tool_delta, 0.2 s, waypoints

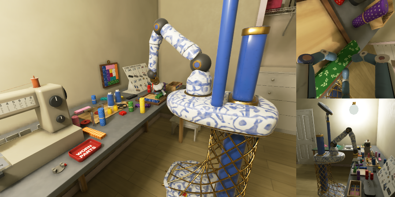R 107 381 1198, 34 78 53, 94 -31 -15, 40, tips 0 -32 133, 21 12 132, -24 14 133. Base. Camera 437, -1 34 94, 100 4 0

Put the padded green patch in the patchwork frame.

R485506510499499500496t500502499i498499499m501498499 B500500500
